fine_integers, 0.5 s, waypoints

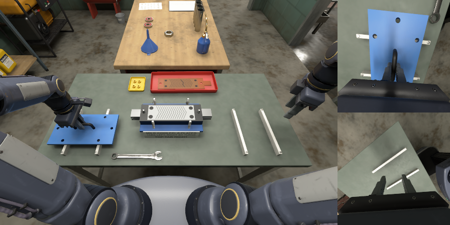R 361 -428 1016, 0 0 -100, -87 50 0, 45. L 369 370 893, 0 0 -100, -100 0 0, 11. Base. Head 0 55. Camera 45 1 1452, 57 0 -82, 0 -100 0
36112,-42808,101599,15702,-27149,29,4465,36868,37036,89311,22249,-22157,-46,1132,0,0,0,13,9615

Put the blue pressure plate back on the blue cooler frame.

36044,-42825,101606,15710,-27161,9,4465,37643,31721,99575,22254,-22183,-3,0,-17,22,2,16,9610
